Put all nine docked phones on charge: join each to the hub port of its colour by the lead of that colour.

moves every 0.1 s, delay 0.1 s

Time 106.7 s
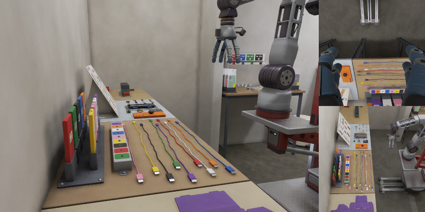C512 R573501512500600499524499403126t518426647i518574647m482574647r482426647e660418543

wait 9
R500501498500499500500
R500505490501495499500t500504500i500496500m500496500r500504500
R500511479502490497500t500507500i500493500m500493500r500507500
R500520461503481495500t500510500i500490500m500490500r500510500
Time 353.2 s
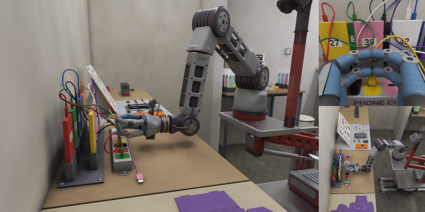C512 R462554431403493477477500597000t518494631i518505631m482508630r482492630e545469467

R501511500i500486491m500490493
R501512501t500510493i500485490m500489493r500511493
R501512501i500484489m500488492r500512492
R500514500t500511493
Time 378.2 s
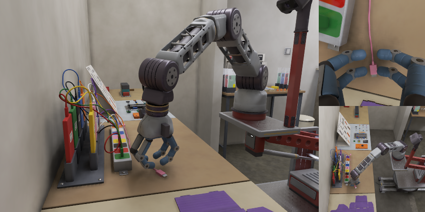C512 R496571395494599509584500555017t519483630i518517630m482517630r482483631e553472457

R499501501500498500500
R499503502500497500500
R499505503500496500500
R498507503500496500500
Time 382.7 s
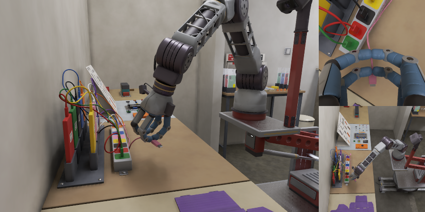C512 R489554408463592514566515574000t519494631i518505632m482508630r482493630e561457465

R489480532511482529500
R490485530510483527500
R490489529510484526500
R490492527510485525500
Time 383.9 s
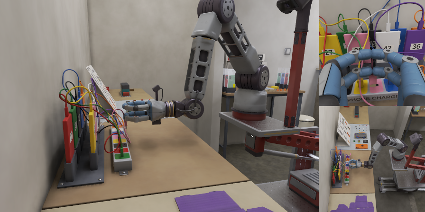C512 R463547441403495478478501598000t519494631i518505632m482508630r482493630e547460475

R488510500
R495504499
hold
hold
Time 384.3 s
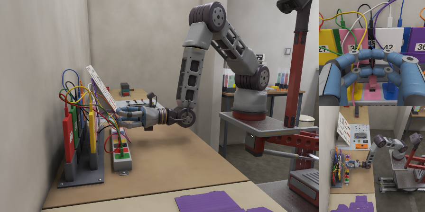C512 R460549441403493477477501597000t519494631i518505632m482508630r482493630e543464475

hold
hold
hold
hold
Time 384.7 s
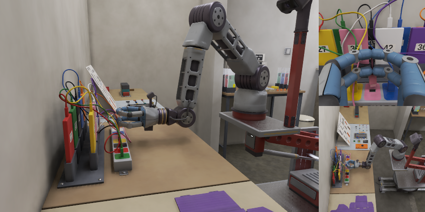C512 R460549441403493477477500597000t519494631i518505632m482508630r482493630e543464475

hold
hold
R500501499500502500500
R500503499500505500500
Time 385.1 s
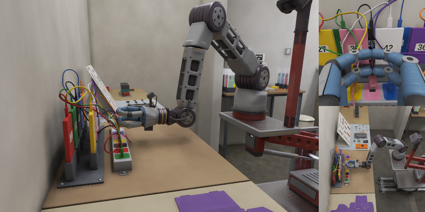C512 R460549441403493478478501598000t519494631i518505632m482508630r482493630e544464474

R501505499500508500500
R501506500500509500500
R501506499500508500500
R499505499
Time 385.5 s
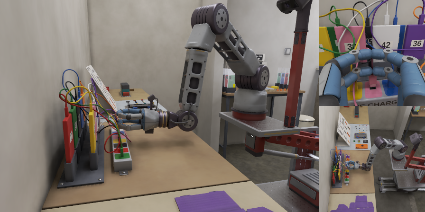C512 R460552441401493489489501599000t519494631i518505632m482508630r482493630e545467469

R499503499
R499503500
R499503500
R499503500
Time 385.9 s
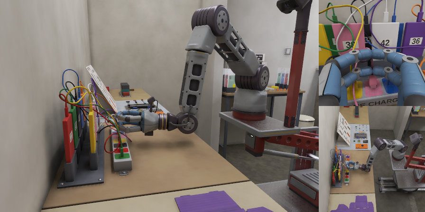C512 R460553441401493490490501600000t519494631i518505632m482508630r482493630e545468469

R500503500
R502504500m500495497r500505497
R502505500t500506496i500490494m500494497
R502506500501500500500t500507496i500489494m500493496r500506496
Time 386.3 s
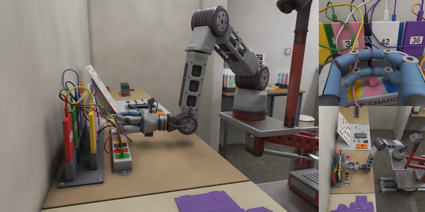C512 R460553441401493490490501600000t519494631i518505632m482508630r482493630e545469468

R501508500i500488493r500507495
R501510500t500508495m500492495r500508495
R500511501i500487492m500491495r500509495
R500512501t500509494i500486491m500490494r500510494
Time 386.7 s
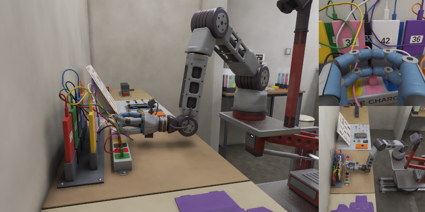C512 R460555441401492490490500600000t519494631i518505632m482508630r482493630e544470468

R501513501i500485491m500489494
R501515501t500510493i500485490m500488493r500511493
R499501500500500500500i500484489m500487492r500512492
R499500500501500500500t500511493i500483489
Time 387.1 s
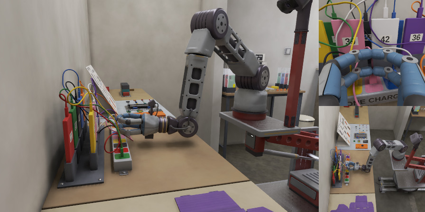C512 R460555441401493490490502599000t519494631i518505632m482508630r482493630e544470468

Rt499511492i500483488m500486491r500513491
hold
Rt500511492
hold
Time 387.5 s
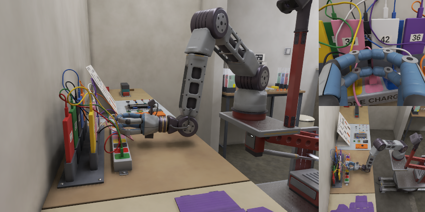C512 R460555441401492490490502599000t518494631i518505632m482508630r482493630e544470468

hold
hold
hold
hold
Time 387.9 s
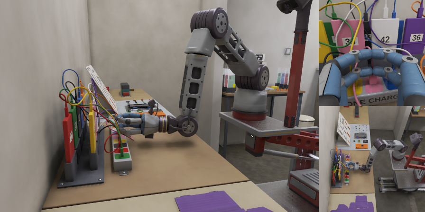C512 R460555441401492490490502599000t519494631i518505632m482508630r482493630e544470468

hold
hold
hold
hold
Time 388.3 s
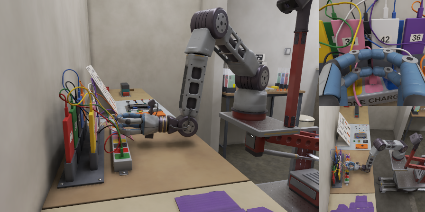C512 R460555441401492490490502599000t519494631i518505632m482508630r482493630e544470468

hold
hold
hold
hold
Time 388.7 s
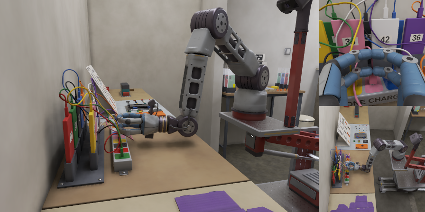C512 R460555441401492490490502599000t519494631i518505632m482508630r482493630e544470468

hold
hold
R500500500500500500500
hold
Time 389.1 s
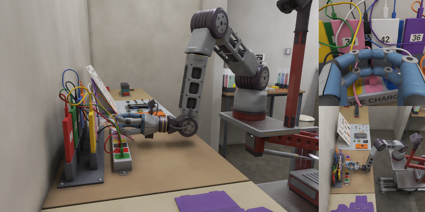C512 R460555441401493490490502599000t519494631i518505632m482508630r482493630e544470468

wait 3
R500500500501500500500t500507494i500488491m500491494r500508494
R500501500502501500500t500495498i500503496m500502498r500497498
Rt500486499i500515498m500512500r500487500
R500501499t500485501i500517500m500515501r500485501
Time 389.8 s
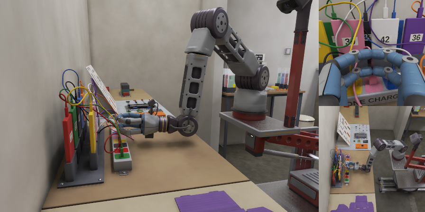C512 R460555441401493491491501600000t519492630i518506630m482509629r482492629e544470468

Rr500483503
Rt500495500m500506501r500483503
Rr500483503
Rr500482503
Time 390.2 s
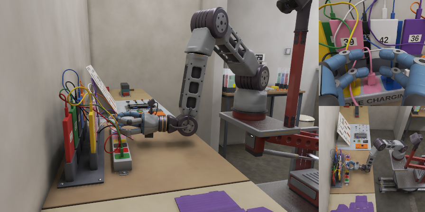C512 R460555442401493491491501600026t519479631i518521630m482522631r482486628e544470468

Rr500482504
Rr500481504
Rr500481505
R501502496r500481505
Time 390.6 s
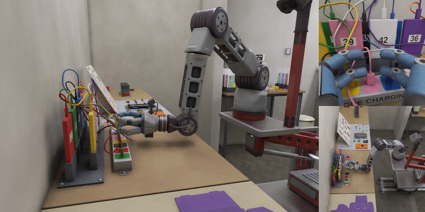C512 R460555442401493491491501600028t519478630i518521631m482522631r482482628e544470468

R508500498501499499500r500480505
R517496501502499498500
R527486511496504496500r500486503
R533478523488511493500r500502500
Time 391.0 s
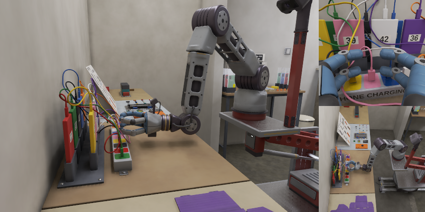C512 R464554442401495489489499599028t519478630i518522631m482522631r482467633e546467468

R525476530477519493500r500512498
R510480533468526495500r500514497
R499486532462529497500r500510498
R494489530460530500500
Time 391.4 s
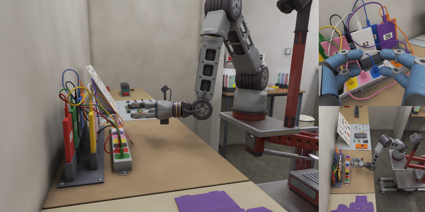C512 R474545457402506518519536591028t519478630i518522631m482522631r482475631e559453471

R491493527461531502500
R489495526461531503500
R488496525462531505500
R487497525463531507500
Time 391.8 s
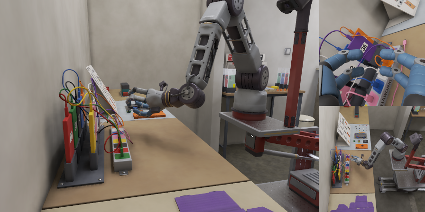C512 R471543468415522547546575548028t519478630i518522631m482522631r482477631e559450475

R487499524463531508500
R487499524463532508500
R487501524465532508500
R486503524466533509500
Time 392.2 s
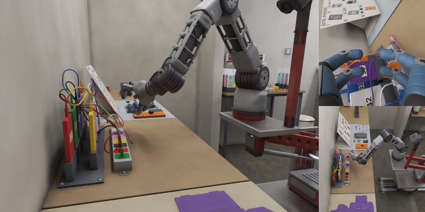C512 R465543480441550563540586470028t519478630i518522631m482522631r482478631e554447485

R486504524467534510500
R486505523467534510500
R487508523468535510500
R487510523469536509500
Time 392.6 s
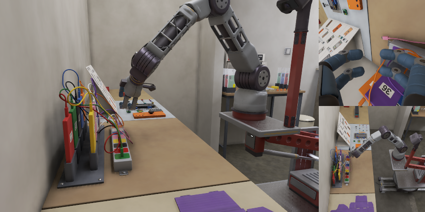C512 R460546490463574557500561421028t519478630i518522631m482522631r482478631e549446495

R487513523471537508500
R487515523472538508500
R488520521473539507500
R489525520474539505500
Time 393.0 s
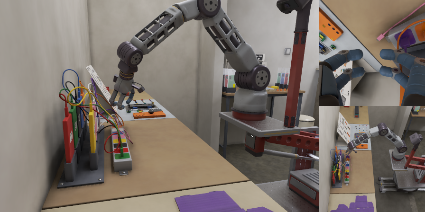C512 R454552499479591536447521418028t519478630i518522631m482522631r482478631e542447506

R491531516479533502500
R494533511485525500500
R497529505492514499500
R499520503498505498500
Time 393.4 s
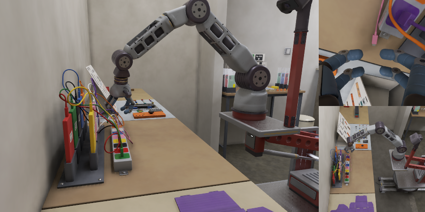C512 R451566504489598517416500446028t519478630i518522631m482522631r482478631e534454512

R500510501
hold
hold
hold
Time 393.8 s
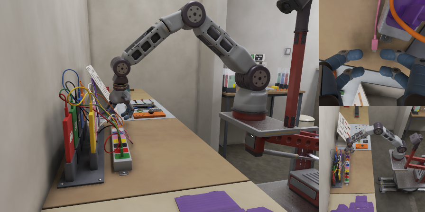C512 R451569504491598517415501448028t519478630i518522631m482522631r482478631e532455512

R500502498499501500500
R501504497499503500500
R501508497499504500500
R501511498499503501500
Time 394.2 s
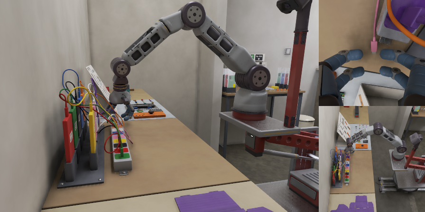C512 R451571503492598516413501451028t519478630i518522631m482522631r482478631e532456512

R500512499499502501500
R501511500
R502508501
R504504501
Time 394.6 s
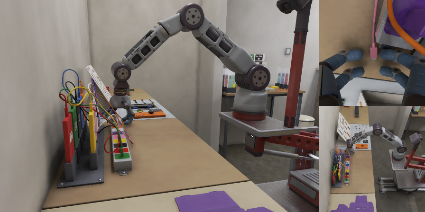C512 R451576503491598515412499453028t519478630i518521630m482522631r482478631e531458511

R512502503
R521500505
R530500506i500501501
R534500507
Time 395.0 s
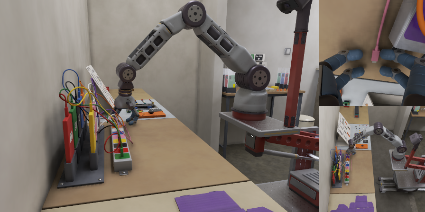C512 R460576505491598515412499453028t519478630i518522631m482522631r482478631e535453512

R533500507
R529500507
R517500504500500499500
hold
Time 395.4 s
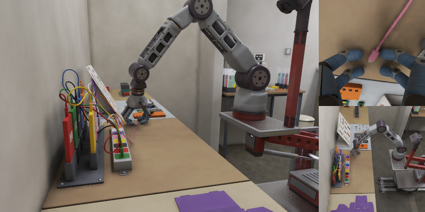C512 R471576508491598515412499453029t519478630i518522631m482522631r482478631e540447514

hold
R500500500
R500499500t500502500i500498500m500498500r500502500
R498494500t500505500i500495500m500495500r500505500
R497489498500501500500r500505500
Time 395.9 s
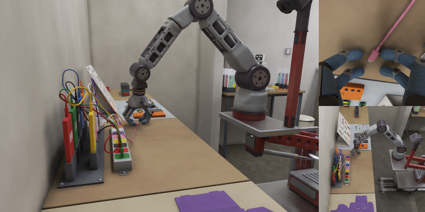C512 R471576508492599515412500453027t519479630i518522631m482521631r482478631e541446514

R499489493496506499500t500501500i500497499m500498499r500502499
R502491487492512498500t500503498i500493497m500494497r500506497
R503495481489518497500t499500500i500499500m500499500r500501500
R502498476487521496500t500500499i500497499m500497499r500503499
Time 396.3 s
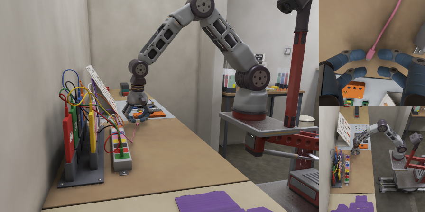C512 R471572505494599510408499461019t519482630i518517630m482517630r482483630e542445514

R501501477487521496500t500504498i500493497m500493497r500508497
R501501481489518497500t500500501i500502501m500501501r500499501
R501500488493511498500m500503502
R500500494496505499500
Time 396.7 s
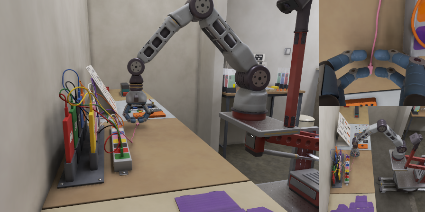C512 R472571494500600492400500492013t519484629i518513629m482513629r482487629e541446515

R500500497498502500500
R500500499
hold
hold
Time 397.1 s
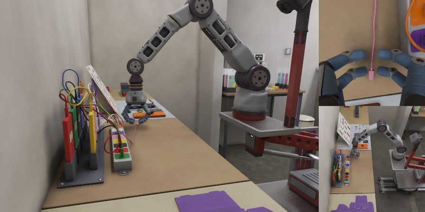C512 R472571493500599489400500494018t518483631i518517631m482517631r482483631e541446515

R500501502500502500500
R500503505500503500500
R500505506500504500500
R500507505501504499500
R500509503501503499500
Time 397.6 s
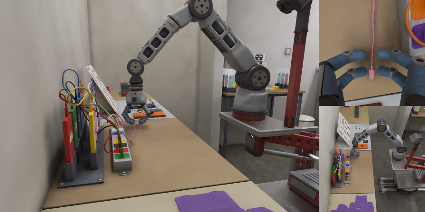C512 R472572495500599489400500498018t518483631i518517631m482517631r482483631e540446516

R500510502
R500508501
R500506500
hold
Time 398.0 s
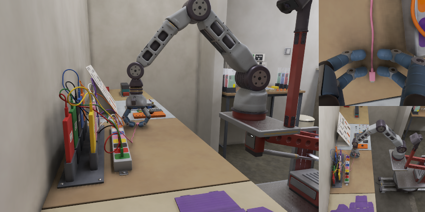C512 R472576496501599490400501501018t518483631i518517631m482517631r482483631e538448515

hold
Rt500503500i500498500m500499500r500501500
Rt500506500i500495500m500496500r500505500
hold
R500501500t500504500i500495500m500496501
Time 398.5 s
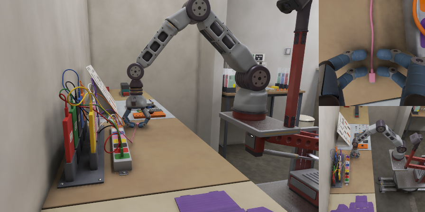C512 R472577496500600490400501501012t518487631i518515631m482515630r482486630e538449515

Rt500503500i500495500m500496501r500504501
R500501500t500503500i500495500m500496501r500504501
Rt500503500i500495500m500495501r500505501
Rt500504500i500495500m500495500r500505500
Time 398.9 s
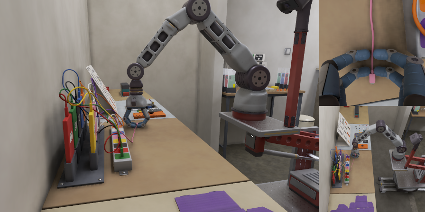C512 R472577496500600490400501501002t518491631i518509631m482510630r482490630e538449515

Rt500504500i500495500m500495500r500505500
Rt500504500i500495500m500501500r500500499
Rt500505499i500494499
Rt500506499m500501500
